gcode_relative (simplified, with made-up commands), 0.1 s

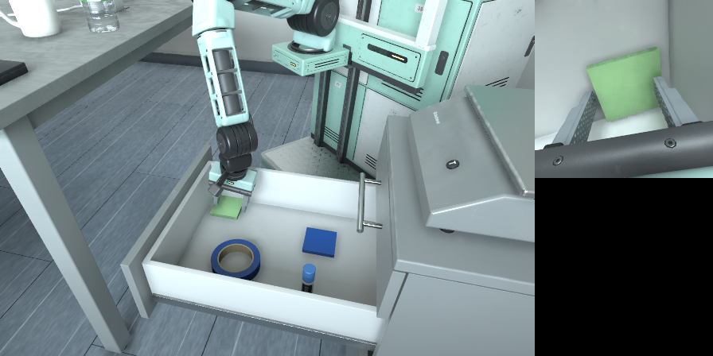R 636 111 23, 5 -19 -98, 71 -68 17, 66. Camera 918 763 656, -41 -67 -61, -85 52 0

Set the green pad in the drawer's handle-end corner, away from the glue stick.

G91 G1 X0.3 Y-0.5 Z-0.5 A-0.2 B0.0 C0.0 S66.2
